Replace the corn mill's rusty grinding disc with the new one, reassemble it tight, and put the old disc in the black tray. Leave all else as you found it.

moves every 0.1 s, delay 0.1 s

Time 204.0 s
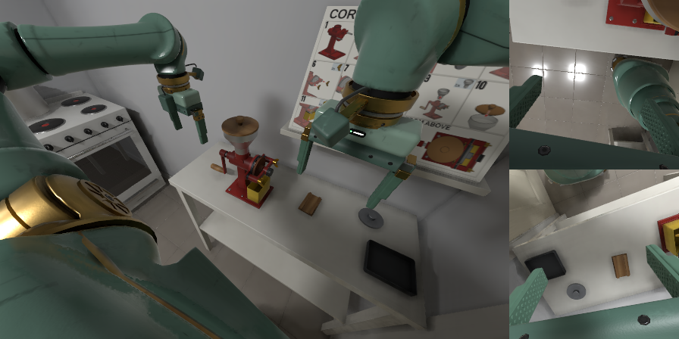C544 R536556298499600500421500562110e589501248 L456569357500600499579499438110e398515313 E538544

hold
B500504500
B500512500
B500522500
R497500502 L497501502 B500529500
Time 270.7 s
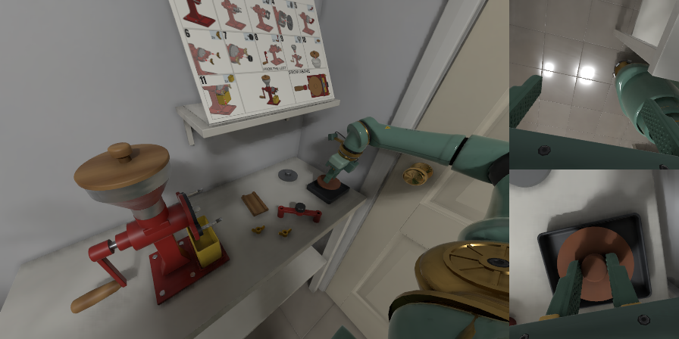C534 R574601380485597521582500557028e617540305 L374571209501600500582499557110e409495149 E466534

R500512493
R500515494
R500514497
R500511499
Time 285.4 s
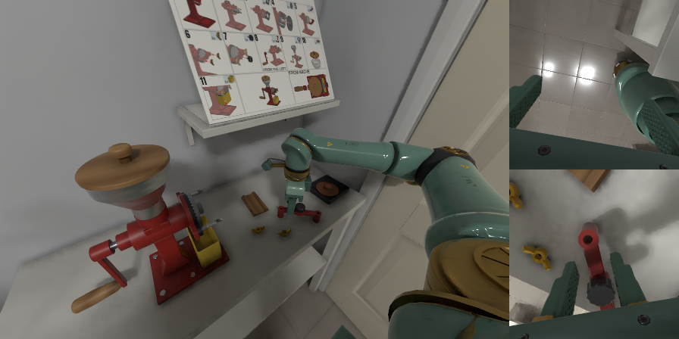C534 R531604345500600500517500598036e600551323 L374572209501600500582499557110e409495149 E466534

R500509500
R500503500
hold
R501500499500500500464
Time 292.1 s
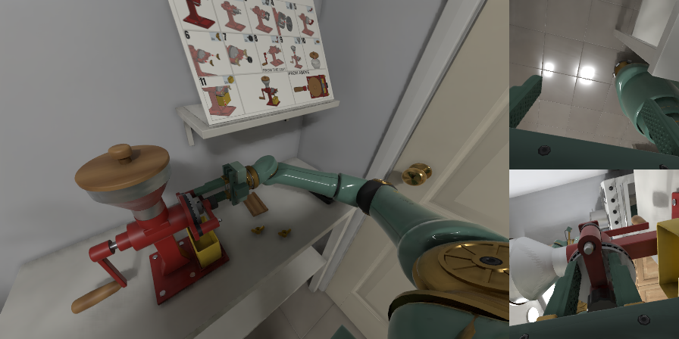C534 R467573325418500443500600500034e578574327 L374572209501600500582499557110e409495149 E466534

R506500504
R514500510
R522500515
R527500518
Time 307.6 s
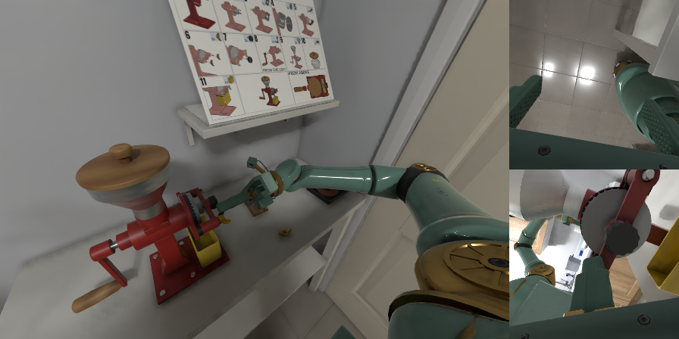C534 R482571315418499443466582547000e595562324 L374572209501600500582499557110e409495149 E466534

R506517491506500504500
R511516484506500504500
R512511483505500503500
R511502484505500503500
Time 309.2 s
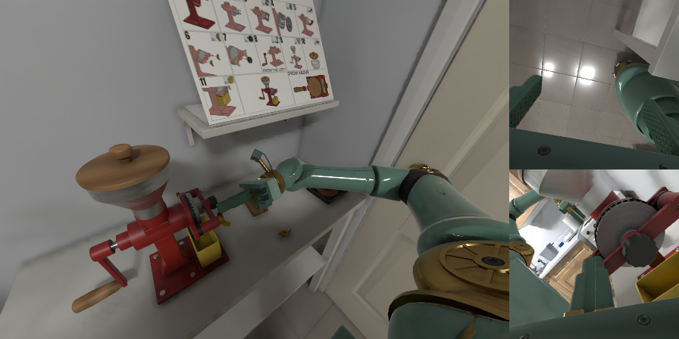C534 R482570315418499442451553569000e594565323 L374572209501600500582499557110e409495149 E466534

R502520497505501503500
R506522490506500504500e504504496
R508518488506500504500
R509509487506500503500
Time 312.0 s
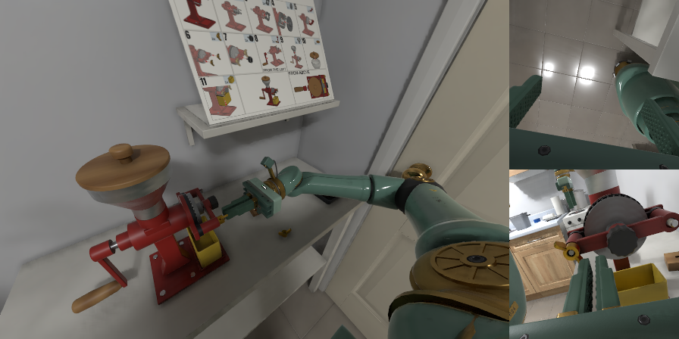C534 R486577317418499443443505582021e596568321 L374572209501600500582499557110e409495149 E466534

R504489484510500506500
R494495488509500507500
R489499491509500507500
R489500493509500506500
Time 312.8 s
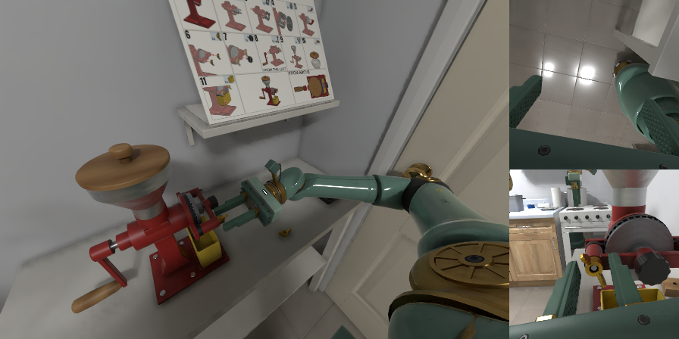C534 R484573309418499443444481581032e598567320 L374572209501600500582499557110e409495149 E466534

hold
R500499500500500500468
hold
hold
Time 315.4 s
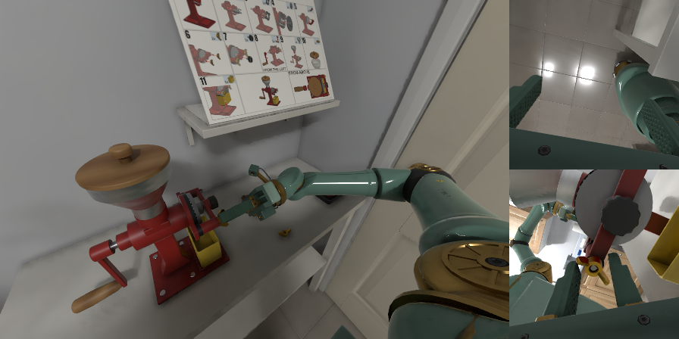C534 R484573310418500443467582546032e599561322 L374572209501600500582499557110e409495149 E466534

R523503514502500498500
R524507514505500495504
R517512509509499491500
R509516502511499488500
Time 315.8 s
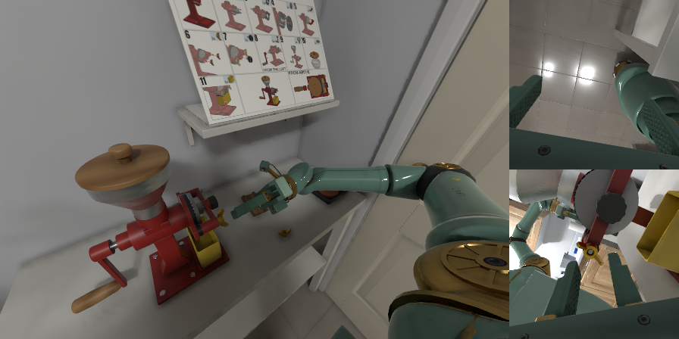C534 R492575315418504444471582549035e603557319 L374572209501600500582499557110e409495149 E466534

R505517499513499487500
R506517500513499487500
R508517501513499486500
R509516501513499486500
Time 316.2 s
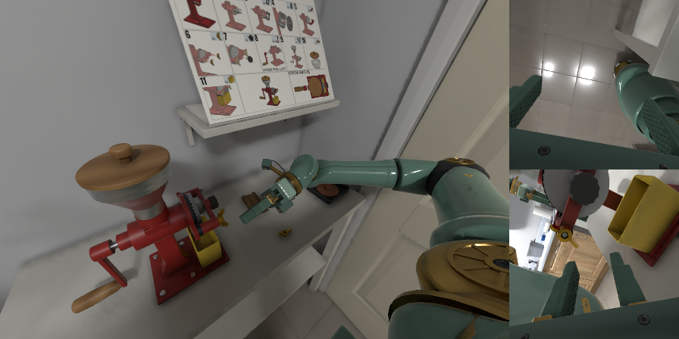C534 R496582316421529445484576563036e605554318 L374572209501600500582499557110e409495149 E466534

R510515503514499486500
R510515503513498486500
R511514504513498486500
R513513504513498486500
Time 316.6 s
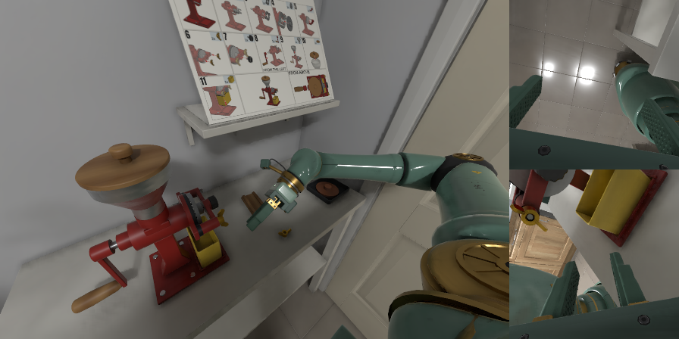C534 R500589317431554452498564577036e605551318 L374572209501600500582499557110e409495149 E466534

R514512505513498486500
R514511505512497486500
R515510506512497486500
R516510507512497486500
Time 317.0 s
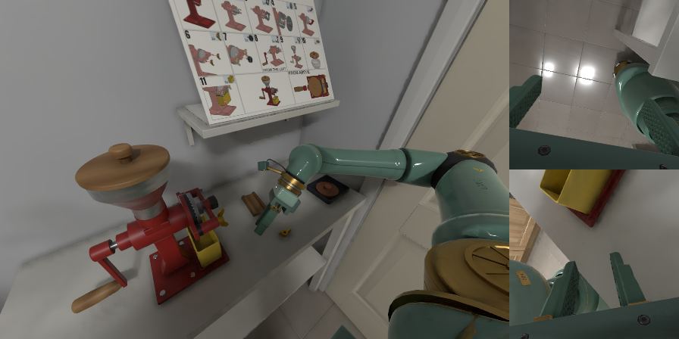C534 R505594319446575462506548587036e604550319 L374572209501600500582499557110e409495149 E466534

R517508507512497486500
R517507507512497485500
R517506507512497485500
R518504508512497485500
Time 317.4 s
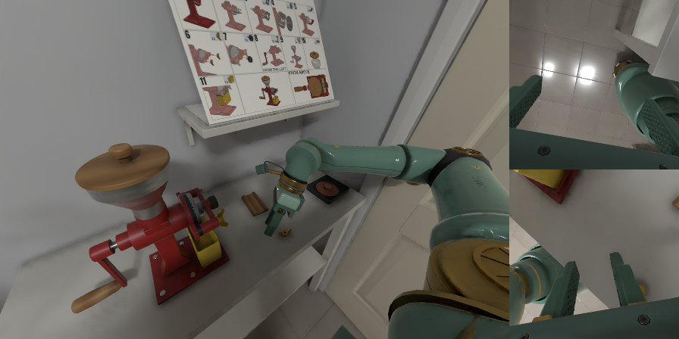C534 R512598322465590476511530595036e603549321 L374572209501600500582499557110e409495149 E466534

R519503508511497485500
R519502508511496485500
R518501508511496485500
R516503507509497486500e491494507
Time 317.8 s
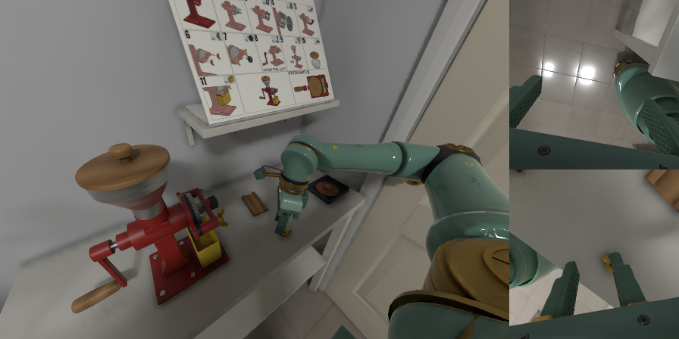C534 R521600326488599493510509599036e599548323 L374572209501600500582499557110e409495149 E466534

R511510504506498491500
R506515502503499495500
R502512500
hold
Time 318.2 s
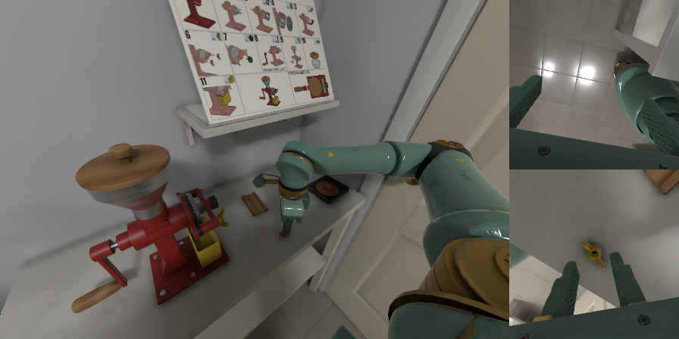C534 R525604328500600500509500600036e597547325 L374572209501600500582499557110e409495149 E466534

hold
hold
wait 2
R501499500
hold
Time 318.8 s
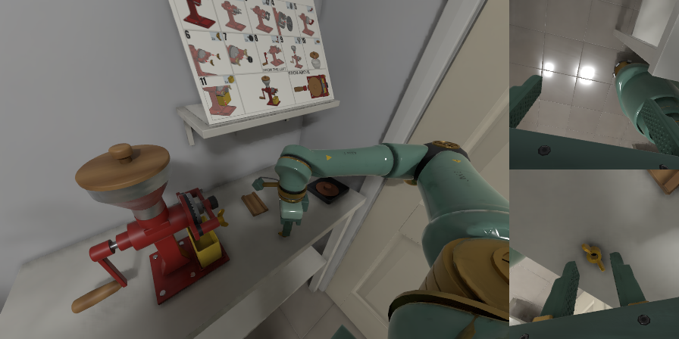C534 R525605328500600500509500600036e597548325 L374572209501600500582499557110e409495149 E466534

hold
hold
R500507499500498500500
R501515499500497500500
R501518499
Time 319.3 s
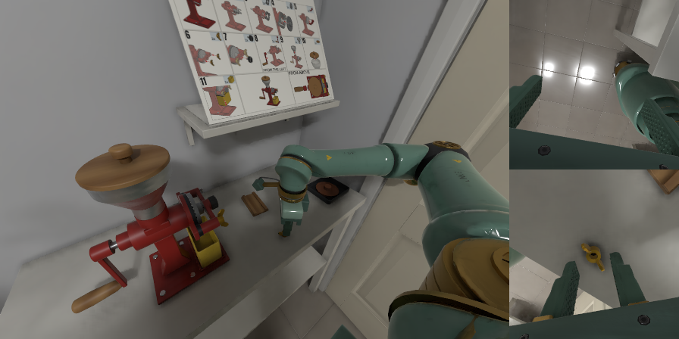C534 R525607328500600500507500600036e597549325 L374572209501600500582499557110e409495149 E466534

R501516500
R500510500
R500504499
hold
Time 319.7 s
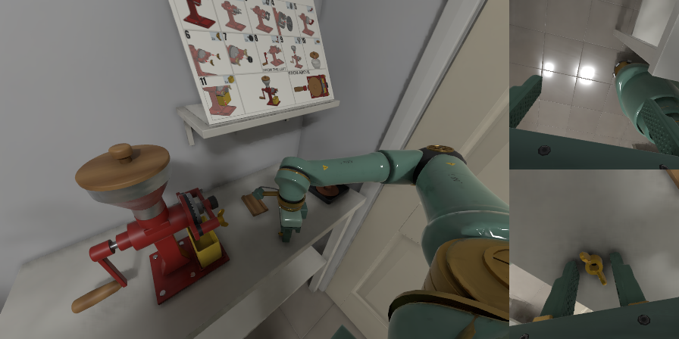C534 R525613328500600500506500600036e597550325 L374572209501600500582499557110e409495149 E466534

hold
R500500500500500500464
hold
hold
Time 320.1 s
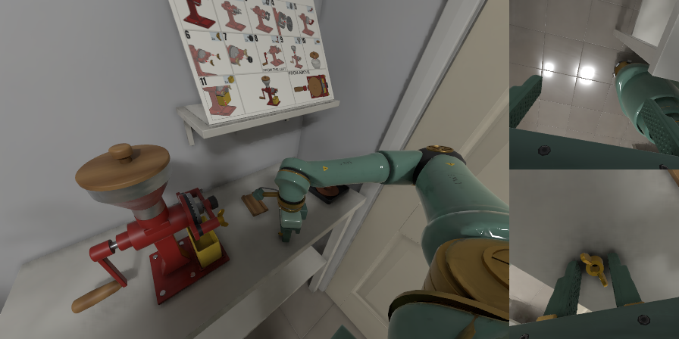C534 R525613328500600500506500600016e597550325 L374572209501600500582499557110e409495149 E466534

hold
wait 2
R501488500
R499478500500499501500
R490479500496497506500
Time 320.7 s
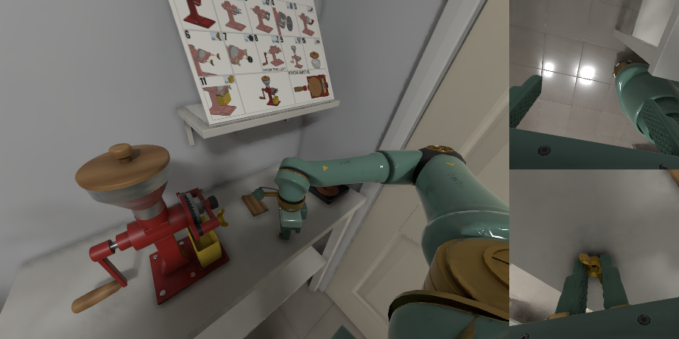C534 R526610328500600500506500600016e598549324 L374572209501600500582499557110e409495149 E466534

R481486500492495511500
R477492501491493514500
R476495501491492516500
R475495500492493517500
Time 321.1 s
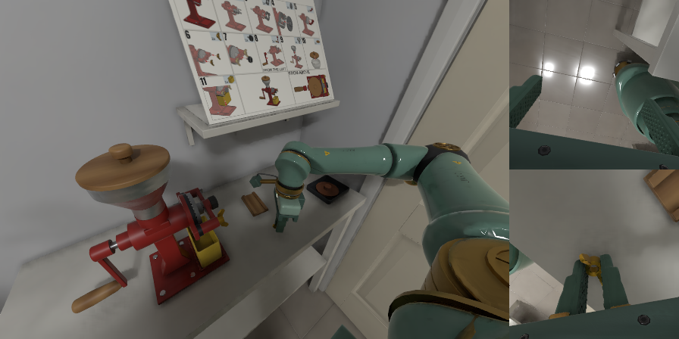C534 R518604328485598489497511599016e598549324 L374572209501600500582499557110e409495149 E466534

R475494500492493517500
R476493501492493517500
R477492502492493517500
R477491502493494517500
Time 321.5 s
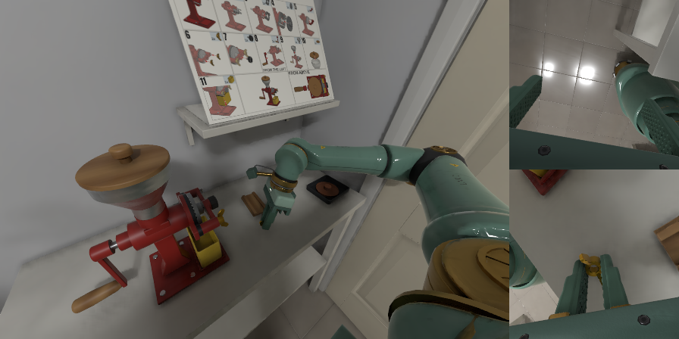C534 R507602328464590475482520596016e597551325 L374572209501600500582499557110e409495149 E466534

R477489502493494517500
R478488502493494518500
R479488503494495518500
R480487504494495518500
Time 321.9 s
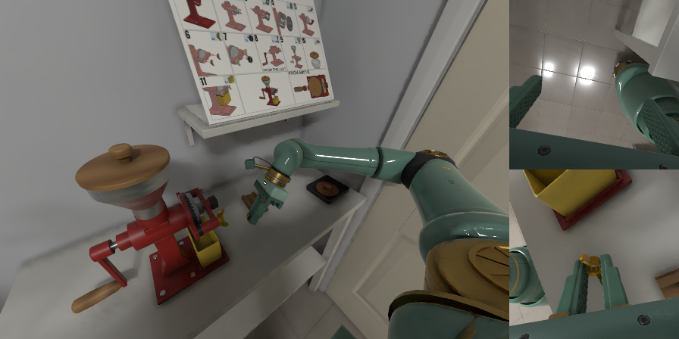C534 R497597329446575462468524592016e595554325 L374572209501600500582499557110e409495149 E466534

R481485504495495518500
R481484504495496518500
R482484505495496519500
R483483506495496519500
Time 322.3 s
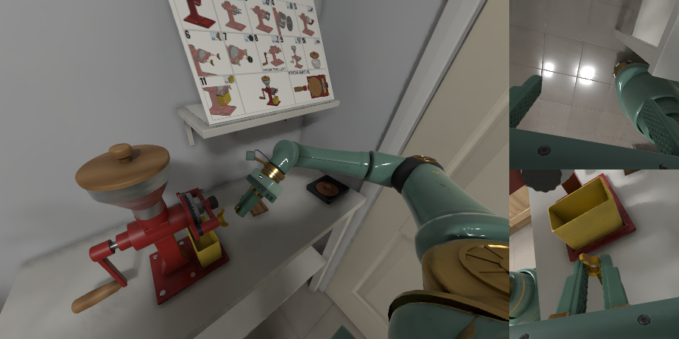C534 R490591331433558454457521588016e592558326 L374572209501600500582499557110e409495149 E466534

R484482506495497519500e490510503
R485482507495498518500
R486482508496498519500
R487481508496498519500
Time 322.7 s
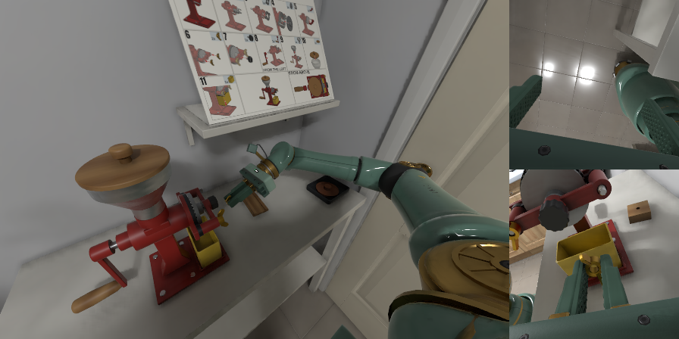C534 R482583335422531446447513584016e587564328 L374572209501600500582499557110e409495149 E466534

R488481508496499519500
R488482508496499518500
R487483505496499516500
R485489498498500510500
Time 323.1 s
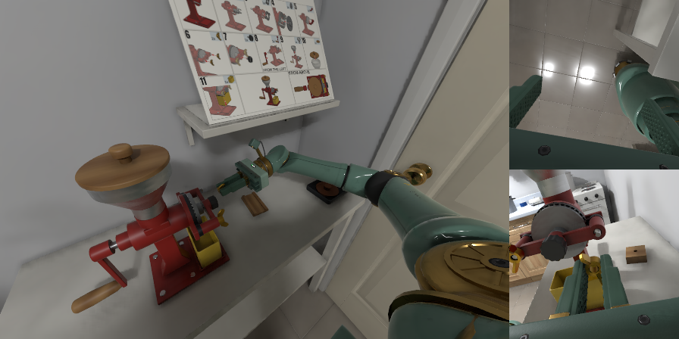C534 R477575338418505443443502582016e580571328 L374572209501600500582499557110e409495149 E466534

R484495492499501504500
R489498492
hold
hold
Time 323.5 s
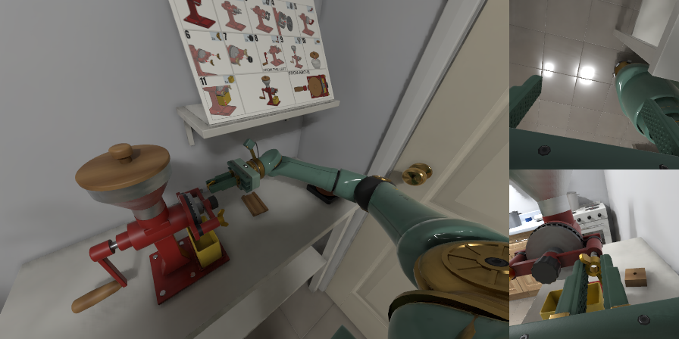C534 R471573336418499443443500582016e578573328 L374572209501600500582499557110e409495149 E466534

hold
R498500497
R494500495
R493499495
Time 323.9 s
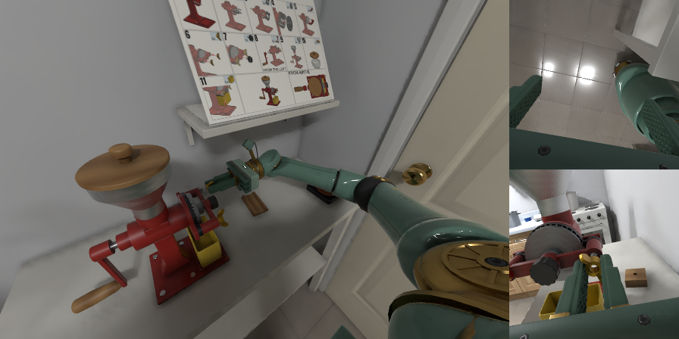C534 R471573335418499443443500582016e577573328 L374572209501600500582499557110e409495149 E466534

R494499496
R495500496
R496500496497500498500
R497499497481500487500
